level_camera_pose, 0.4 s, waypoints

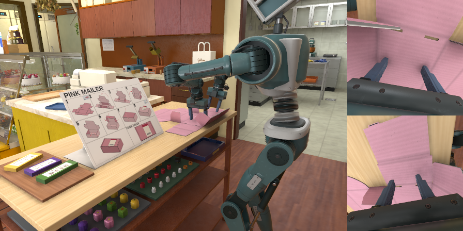R 233 391 1420, -23 97 1, 81 19 -56, 50. L 131 414 1282, 7 99 10, -82 0 58, 80. Base. Camera 430, -1 29 96, 100 2 0
R558598605477597501581519444050 L533603570507599510418500558080 B500500500

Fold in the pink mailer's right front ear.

R578599607478597501581519444066 L533607570507599512418499558080
